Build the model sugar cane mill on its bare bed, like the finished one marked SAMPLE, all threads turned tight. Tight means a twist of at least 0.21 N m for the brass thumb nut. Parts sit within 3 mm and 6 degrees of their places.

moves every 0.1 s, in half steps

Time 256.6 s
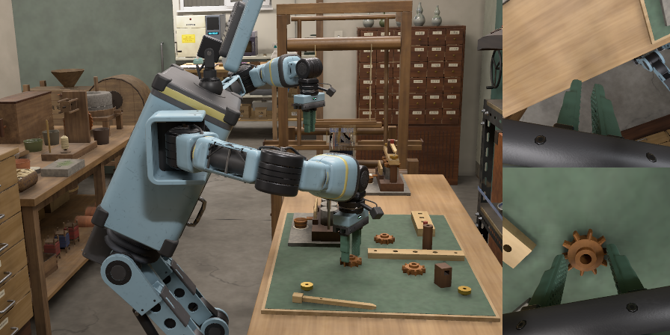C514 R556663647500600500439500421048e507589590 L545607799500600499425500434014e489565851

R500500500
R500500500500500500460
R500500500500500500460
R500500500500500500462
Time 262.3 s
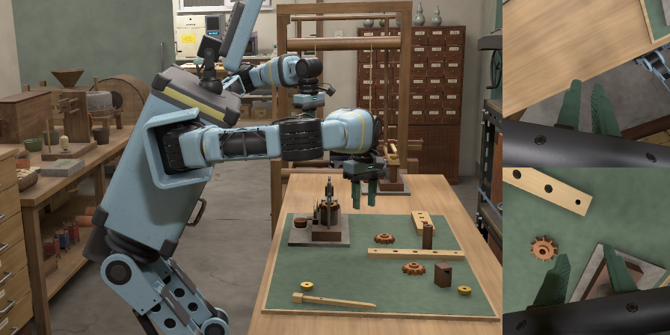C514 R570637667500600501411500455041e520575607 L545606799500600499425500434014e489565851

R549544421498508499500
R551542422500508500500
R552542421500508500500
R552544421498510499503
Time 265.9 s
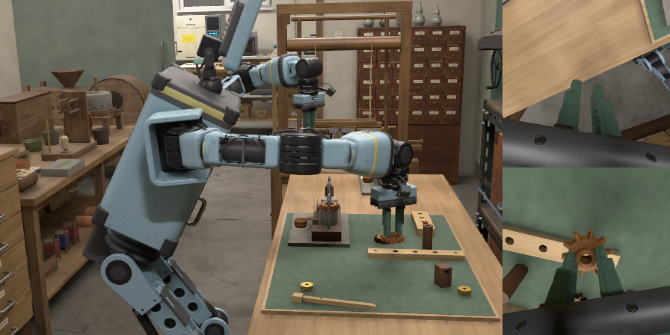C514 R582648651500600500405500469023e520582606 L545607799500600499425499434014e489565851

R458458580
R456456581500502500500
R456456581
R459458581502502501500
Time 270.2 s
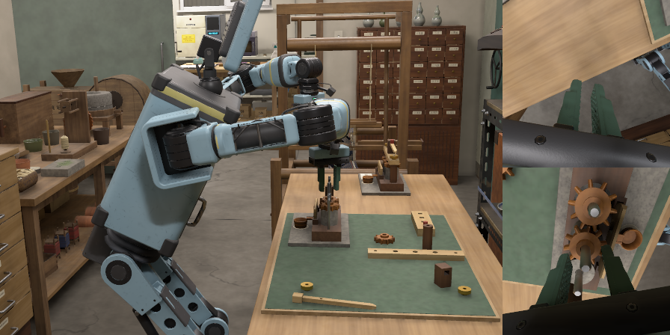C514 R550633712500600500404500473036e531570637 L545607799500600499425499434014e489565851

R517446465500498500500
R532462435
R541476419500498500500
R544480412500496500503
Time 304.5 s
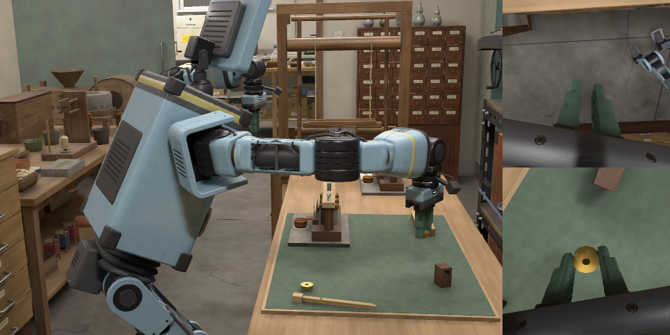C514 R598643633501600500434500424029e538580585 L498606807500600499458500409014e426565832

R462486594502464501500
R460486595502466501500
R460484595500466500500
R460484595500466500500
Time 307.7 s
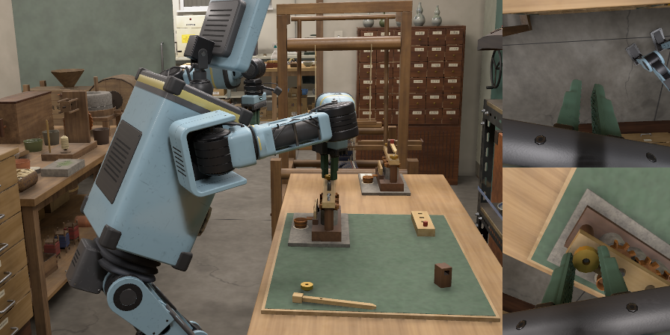C514 R554633738499600501560501420029e549574660 L498607807500600499458499409014e426565832

hold
R501500498500542500500e498488499
R501500498500586500500
R501500498501600498500
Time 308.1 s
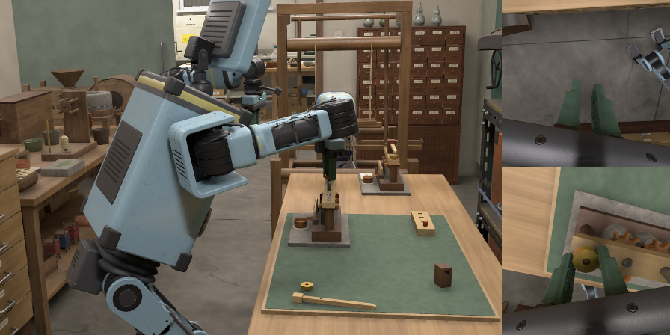C514 R554633738500600501523501403029e549572661 L498607807500600499458499409014e426565832

R501500498501602498500
R501500498501604498500
R501500498501604498500
R501500498501602498500
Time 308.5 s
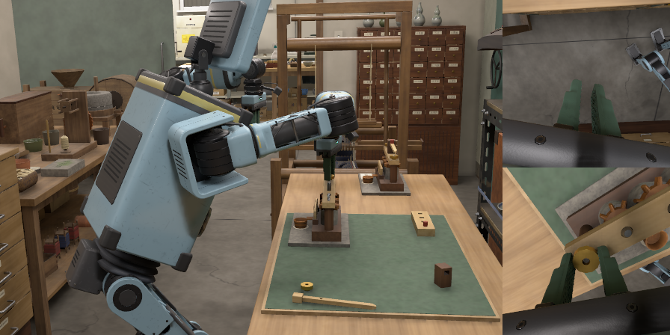C514 R554633738500600501448501415029e549571661 L498606807500600499458499409014e426565832

R501500498501602498500e497484500
R501500498501604498500
R501500498501604498500
R501500498501602498500
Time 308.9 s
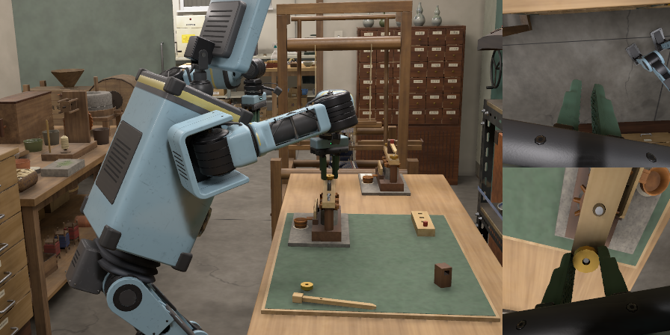C514 R554633738500600500403500476029e548568661 L498607807500600499458499409014e426565832

R501500498500602497500e493480502
R501500498500602497500
R501500498500602497500
R501500498500602497500
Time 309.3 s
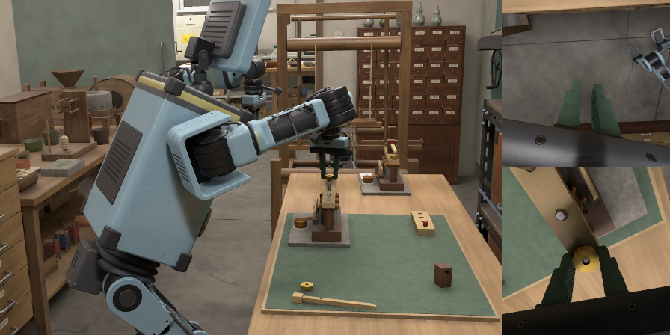C514 R554633738500600500414500551029e547565662 L498606807500600499458499409014e426565832

R501500498500604497500
R501500498500602497500
R501500498498604499500e490478512
R501500498498604499500
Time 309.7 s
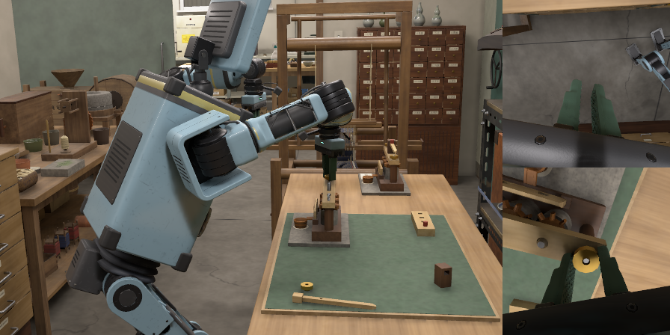C514 R553633738500600500475500597029e545561663 L498606807500600499458500409014e426565832

R501500498498602499500
R503500500498602499500
R503500500498602499500
R503500500498602499500
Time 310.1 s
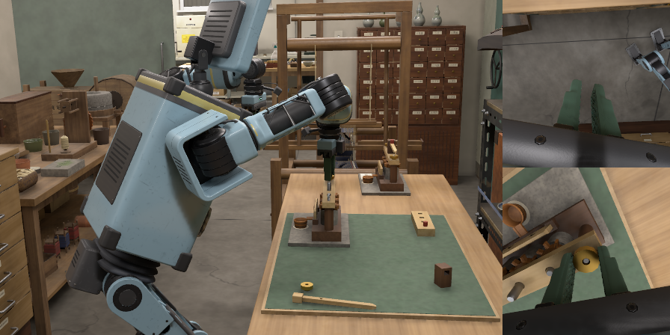C514 R553633738499600499549501587029e544558664 L498606807500600499458500409014e426565832

R503498500498602499500
R503498500498602499500
R503498500501596498500e487476510
R503498500501560498500
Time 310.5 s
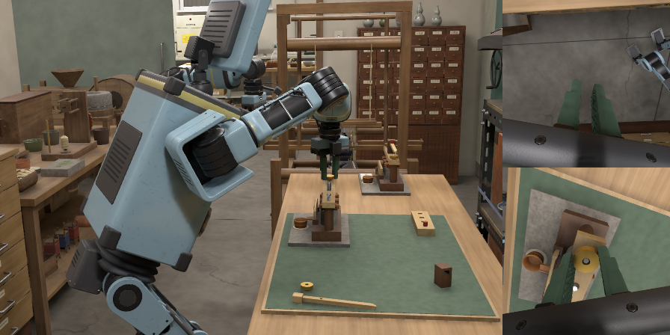C514 R553634738499600500594501534029e541554665 L498606807500600499458500409014e426565832

hold
hold
R503498500500500500500
hold
R503498500498500499513
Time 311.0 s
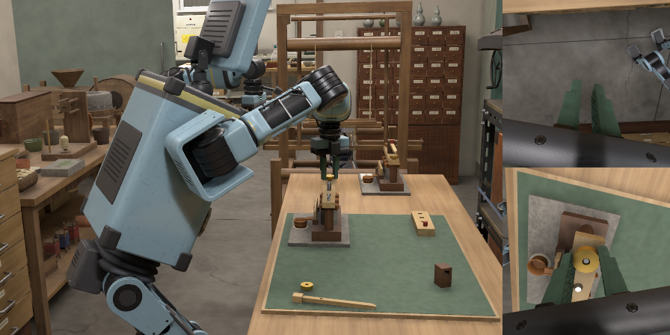C514 R553634738499600500596501530030e541553666 L498606807500600499458500409014e426565832

hold
hold
hold
R500496500
R498474499
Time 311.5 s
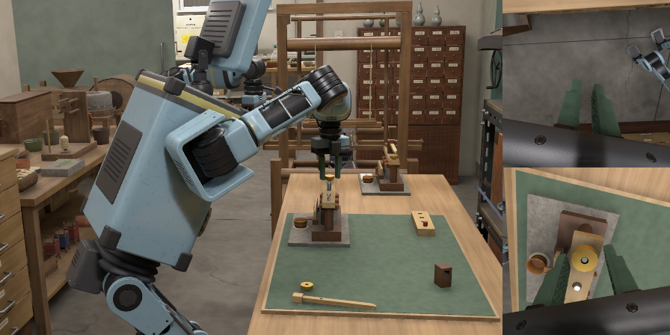C514 R554633738499600499595501530042e541553666 L498606807500600499458500409014e426565832

R498452493500498500500
R496446470500488500500
R493454447502478501500
R493470425500470500500
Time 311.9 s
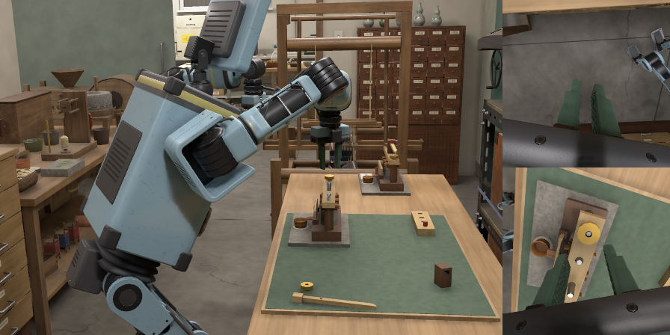C514 R553623732499600500593501538042e541547658 L498607807500600499458499409014e426565832

R492486414500466500503
R490494410499464502500
R490496410499464502500
R489494409499464502500e511512404
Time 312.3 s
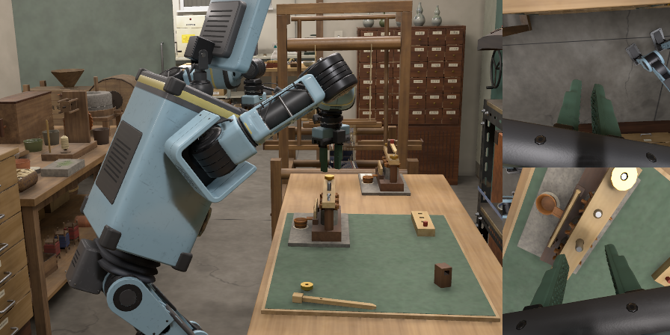C514 R551620712500600500579500561045e543543638 L498607807500600499458499409014e426565832

R489494409499464502500e507516403
R490496410500464500500e504526403
R489494411500466500503e501534403
R490494410499466502500
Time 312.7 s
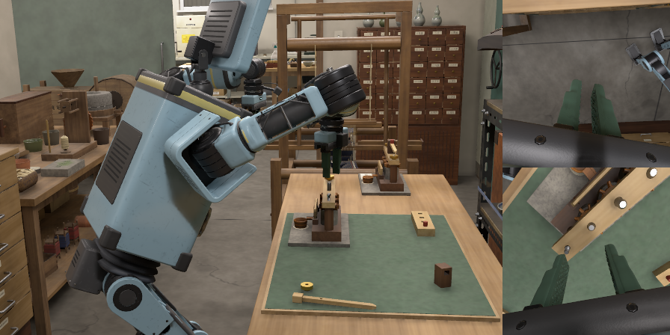C514 R549619692500600500560500580047e544549616 L498606807500600499458499409014e426565832

R492494411499464502500
R489494411499464502500e479536411
R490494410500464500503e475546410
R490496410500464500500
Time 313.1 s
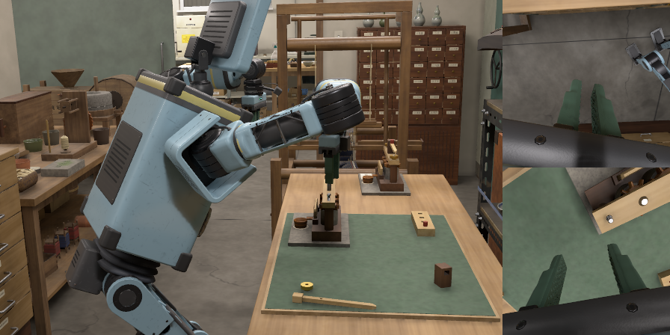C514 R547617672500600500535500594051e539557595 L498607807500600499458499409014e426565832

R490494410500464500500
R491494413499464502500
R492494411497464500500e453552426
R491494413500466500500
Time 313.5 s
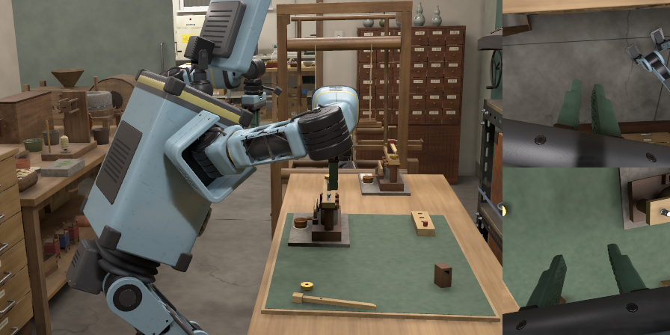C514 R545616652501600500509500600051e529567577 L498606807500600499458499409014e426565832

R491496416500468500503
R494496434500474500500
R495496456500482500500
R497498476499488502500
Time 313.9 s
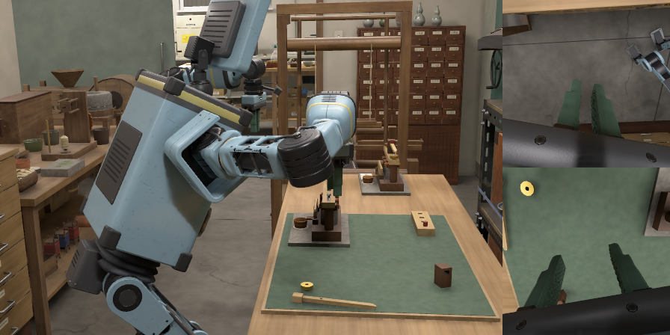C514 R544615637501600501489500599054e518576566 L498606807500600499458500409014e426565832

R499500486497494500500
hold
R498500499500498500500
R500500500
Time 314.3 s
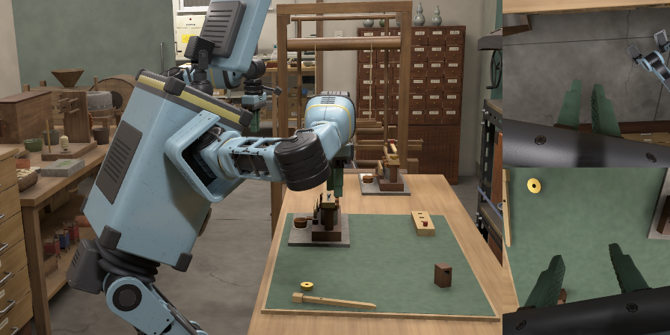C514 R544615635501600499486501599054e517577565 L498606807500600499458500409014e426565832

hold
B499500499
B491496489
B478489472
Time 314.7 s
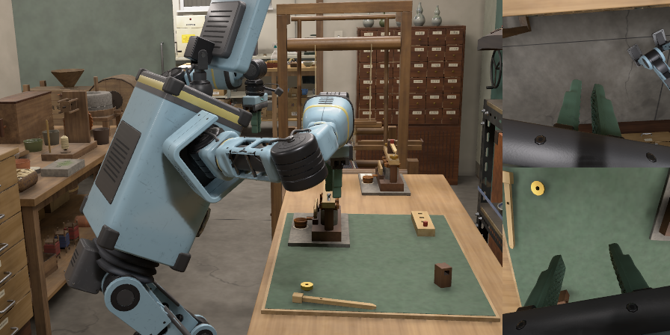C514 R541615632500600499488501599054e515577563 L500607804500600499456499410014e427565831

B467484458
B464482456
B471485465
B486493481
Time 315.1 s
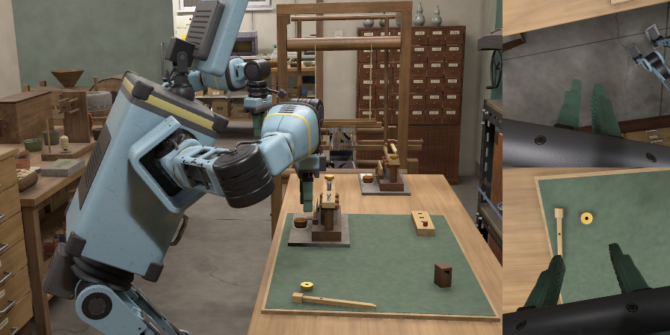C514 R522615606501600500500500600054e488577542 L501606782500600500446500416014e434565819

hold
hold
R503500503
hold
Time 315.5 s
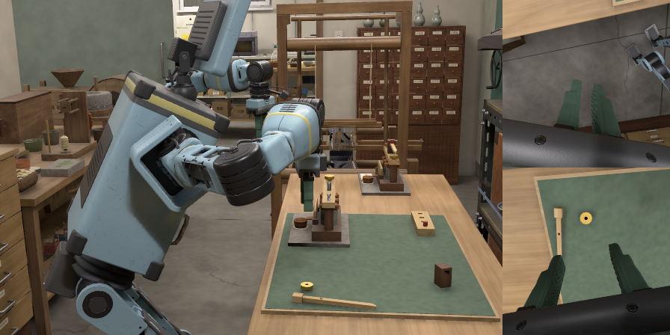C514 R523615608500600499500501600054e487577542 L502607784500600499446499416014e435565818

hold
hold
hold
R500524500500492500500
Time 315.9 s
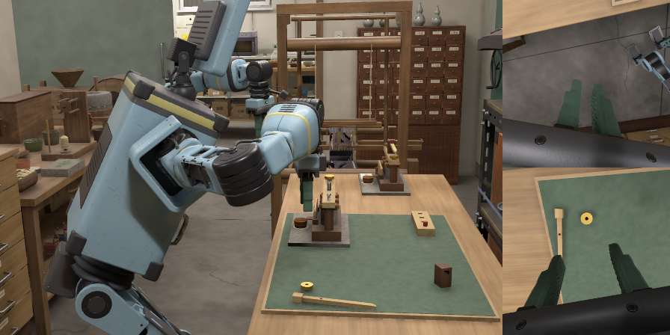C514 R523615608501600499499501600054e487577542 L502607784500600499446499416014e435565818

R500550500500482500500
R500576500500474500500
R502596501500468500500
R502604501500464500500
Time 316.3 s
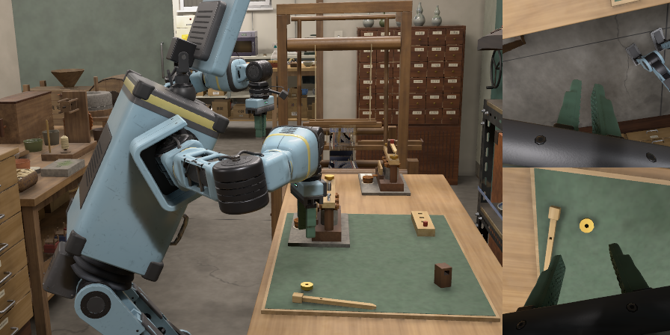C514 R523634608500600499478501597054e486581541 L502606783500600499446500416014e435565818

R502604501500464500500
R502600501501464498500
R502590501501468498500
R500564500500478500500
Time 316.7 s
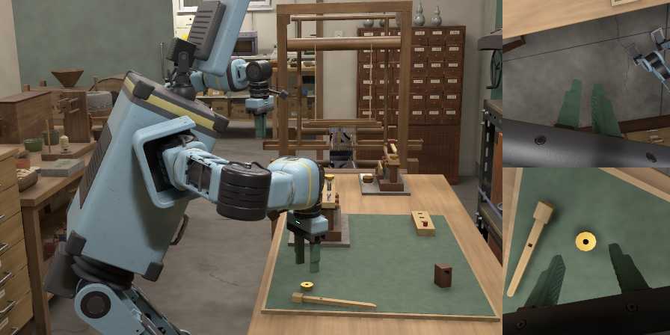C514 R523654608500600500454501589054e487585541 L502606783500600499446500416014e435565818

R500538500500486500500
R500518500
hold
hold
hold
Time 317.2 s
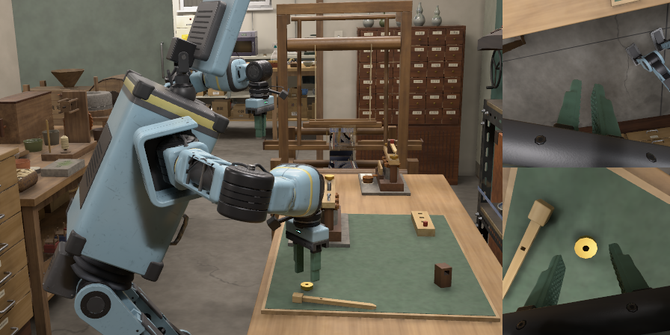C514 R523658608500600500450500587054e488586542 L502606783500600499446500416014e435565818

hold
R500520500e507494501
R500538500
R500538500
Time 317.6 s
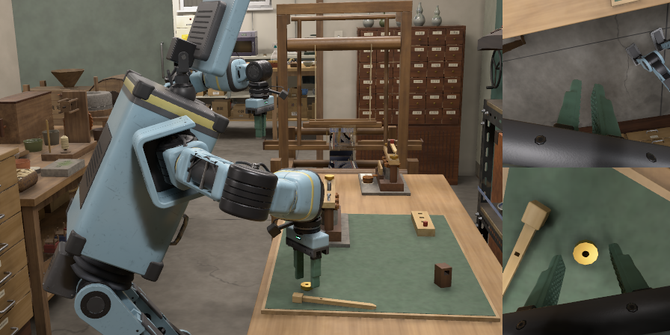C514 R523663608500600500450500587054e489586542 L502606783500600499446500416014e435565818

R498528499
R498514499
R500504500
hold
R500500500500500500460
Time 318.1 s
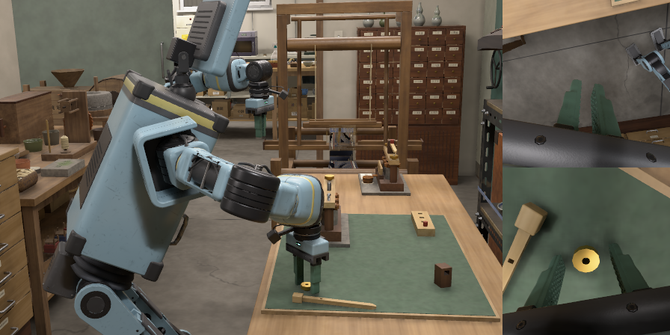C514 R523666608500600500450500587054e490586543 L502606783500600499446500416014e435565818

R500500500500500500460
R500500500500500500460
R500500500500500500463
hold
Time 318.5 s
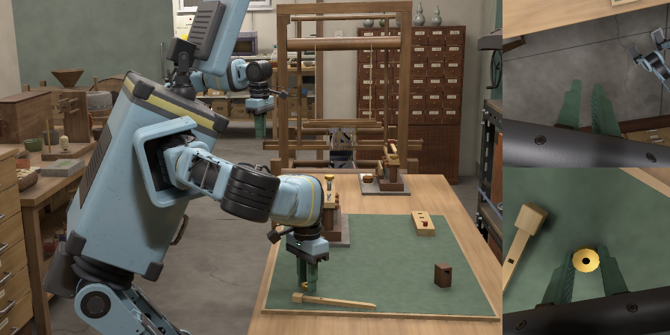C514 R523666608500600500450500587029e490586543 L502606783500600499446500416014e435565818

hold
R499496502
R502476510500496500500
R507456522500490500500
R516448548500480500500
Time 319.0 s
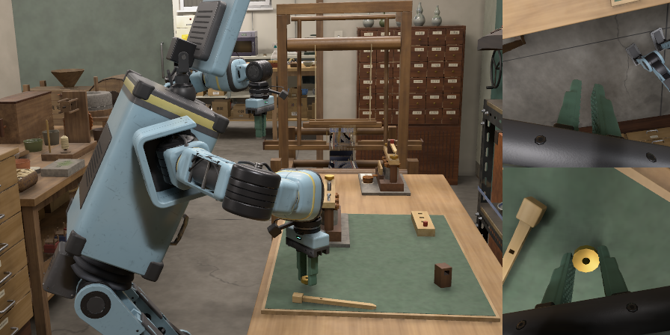C514 R524661610501600500447500585029e491585543 L502606783500600499446500416014e435565818

R524450573500468500500
R528452584500462500500
R528454587500462500500e577460567
R525454587500464500500e572460570
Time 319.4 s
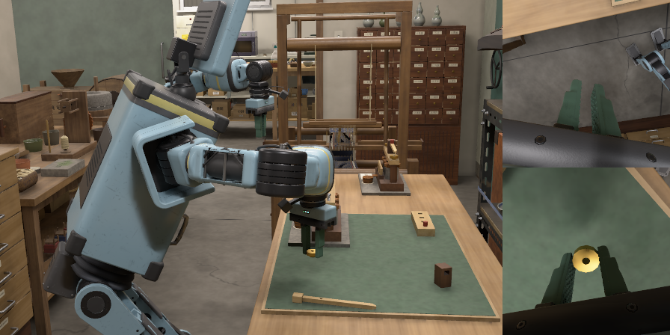C514 R529650628500600500427500568029e508578556 L502606784500600499446500416014e435565818

R525454587500464500500e562460575
R526454586502464501500
R526454586503462500500
R526454586501462498500
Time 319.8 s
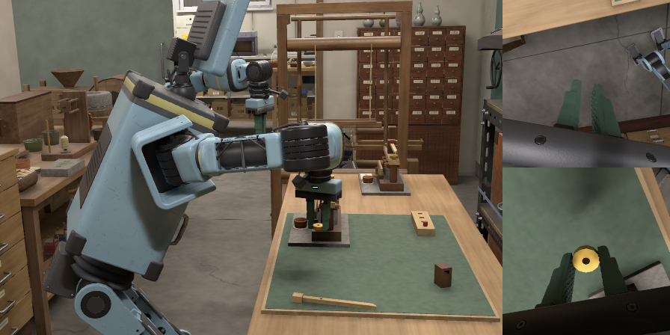C514 R535640647500600500410500544029e520571572 L502607783500600499446500416014e435565818

R526454586500464500500
R528454587500464500500e532472583
R526454586500462500500e526474583
R526454586500462500500e522480582
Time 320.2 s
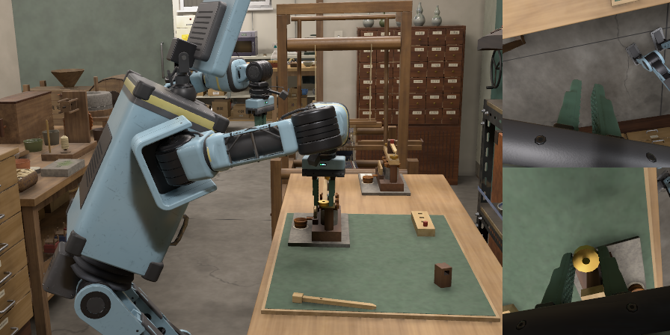C514 R541630666500600500402500517029e528565591 L502607784500600499446499416014e435565818

R526456586501464498500e516480582
R523472578501466498500
R521488568500468500500
R513514543500480500500
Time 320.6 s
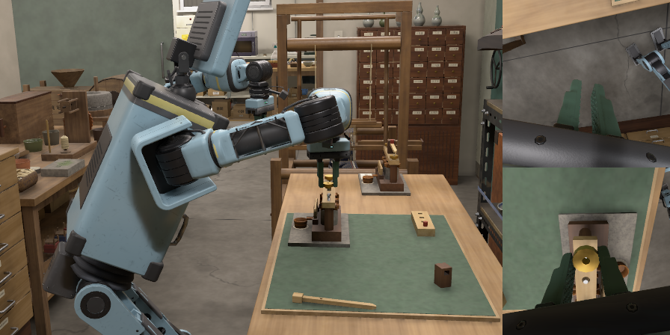C514 R546624684500600500400500491029e531563608 L502607784500600499446500416014e435565818

R507534519
R502528504
hold
hold
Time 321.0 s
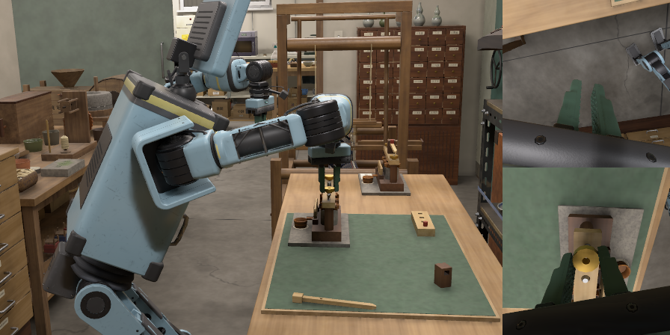C514 R547628686500600500401500488029e532566611 L502606783500600499446500416014e435565818

hold
R500504500
R500510500
R498514499
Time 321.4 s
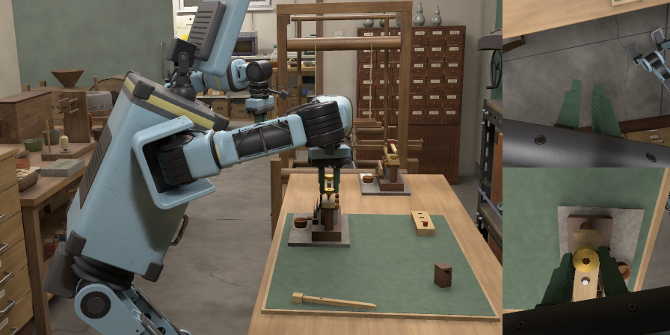C514 R546630686500600500401500488029e532566611 L502606783500600499446500416014e435565818

R500514500
R500514500
R500514500
hold
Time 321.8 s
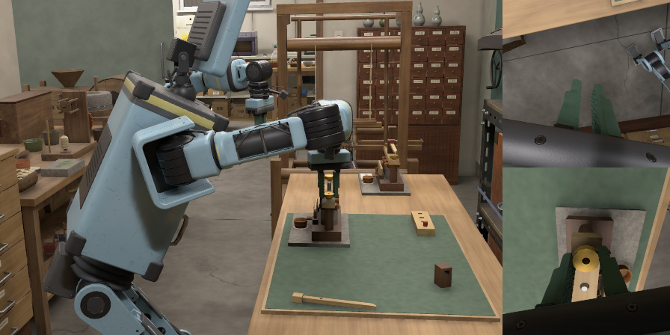C514 R546633686500600500401500488029e532568611 L502606783500600499446500416014e435565818

hold
hold
R501500498501544498500 L513504488500494500503
R503500500501586498500e497488500 L532510472500486500507
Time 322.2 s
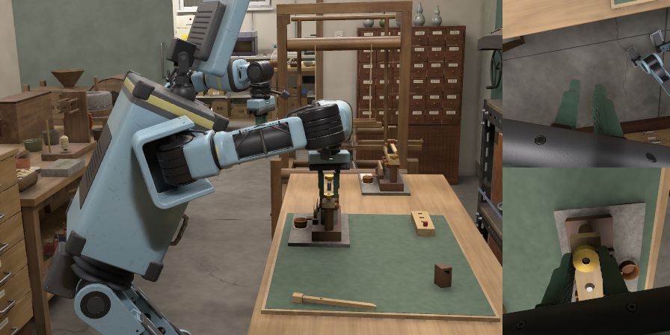C514 R546633686500600501401500511029e532568610 L504607782500600499449499414021e436565818

R503500500501600498500 L552518455500476500500
R503500500501602498500 L566524441500468500504
R501500498498602499500e496482505 L575526435500466500500e582476463
R501500498498602499500 L576528433500464500505e583476455
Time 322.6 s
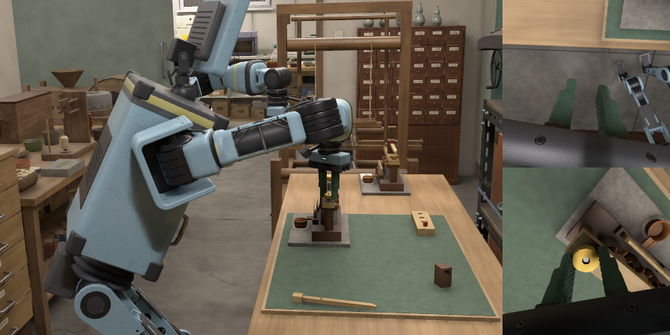C514 R546633686500600501436500577029e531565611 L518612769499600500470499404030e452560812

R501500498500602497500 L574528432500464500500
R501500498500602497500 L574526432498464499504
R501500498498602499500 L576526433500464497500
R501500498498602499500e495480509 L575526435501464498504e575500438
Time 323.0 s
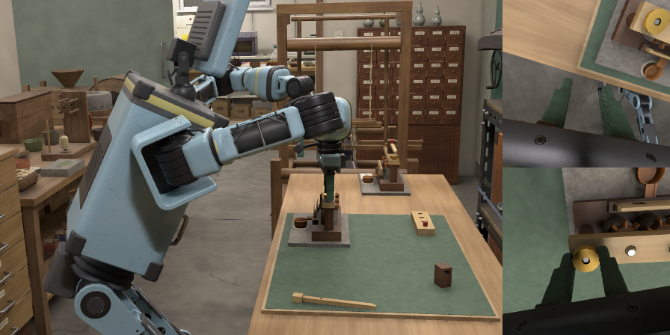C514 R546633686500600500507500600029e531562612 L535618754499600500498500400038e470559800

R500500500498602499500 L575526435500466500500e573500431
R500500500500602500500 L575526435498466499504e567504428
R500500500500602500500 L566524441498468499500
R502500501498602499500 L556520450498472499500
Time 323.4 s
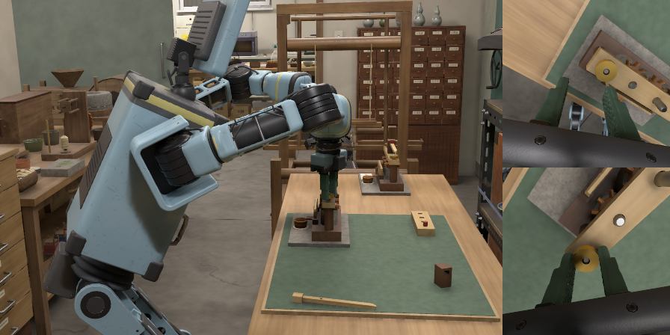C514 R546633686500600500575500566029e529558613 L550624740499600499523499403042e485560784

R502500501498600499500 L536512468501482498500
R502500501501594498500 L519506484501492498500
R502500501501560498500 L508502497
L503502500
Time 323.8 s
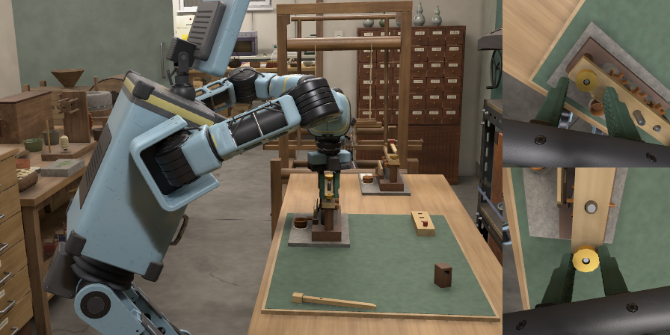C514 R546633686500600499599500517029e528555615 L554625737499600500529500404042e490562778

hold
L500500500
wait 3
L500500503
hold
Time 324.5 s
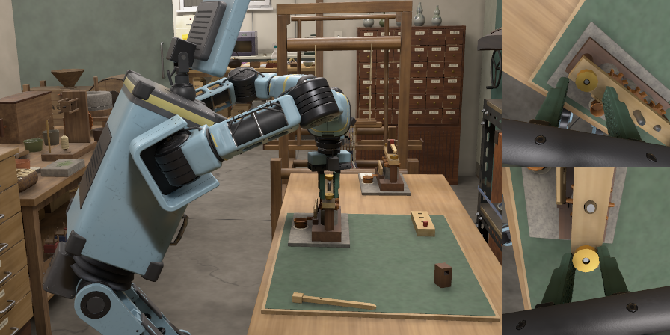C514 R546633686500600499599500517029e528555615 L554625737500600499529500404042e490562778

L502500501
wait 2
R503500500500500500510
hold
R502500501
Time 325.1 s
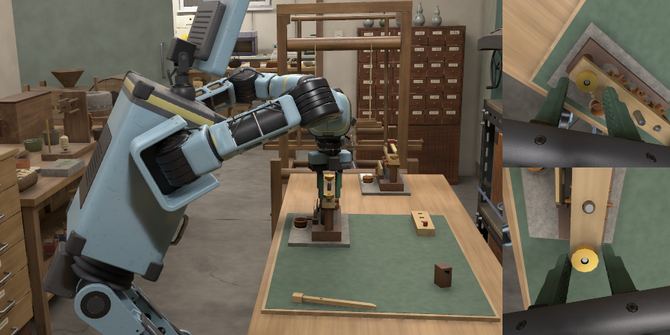C514 R547633686500600499599501517039e528555615 L554625737500600499529500404042e490562778

hold
R500500500500474500500e499496502 L498512499
R500500500500432500500 L498532499
R500500500500402500500 L498540499
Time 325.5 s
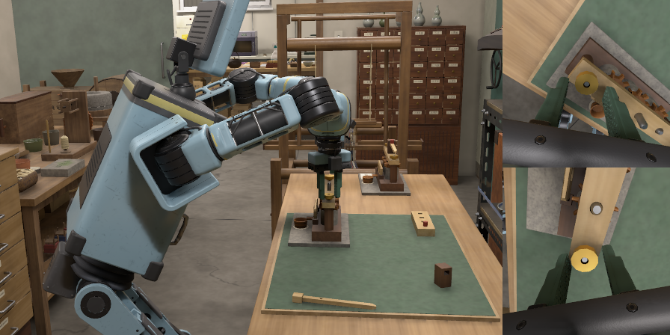C514 R547633686500600499592500540039e528555615 L554628737500600500529500404042e490563778

R500502500500392500500 L500534500
R500500500500392500500 L500520500498476499500
R498500499500392500500 L500508500498434499500e500492497
R499500502500392500500 L500502500500406500500e501482490
